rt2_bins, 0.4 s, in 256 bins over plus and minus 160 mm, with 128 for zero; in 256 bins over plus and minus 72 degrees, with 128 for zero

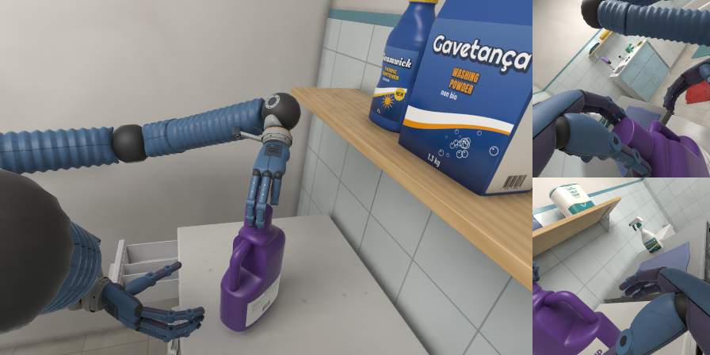R 645 -26 161, 96 24 -10, 24 -97 0, 116, tips 15 -27 139, 23 111 142, 6 111 142, -11 112 137. L 799 18 293, -11 -27 -96, 36 89 -29, 55, tips 15 -5 146, 25 -75 143, 7 -75 144, -10 -36 57. Camera 646 -496 675, 26 84 -48, 96 -25 8

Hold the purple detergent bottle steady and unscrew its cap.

0 128 128 128 128 128 128 0 128 128 128 128 128 128 128 128 128 128 128 128 111 116 123 127 128 93 168 128 128 128 128 128 128 128 128 129 128 128 128
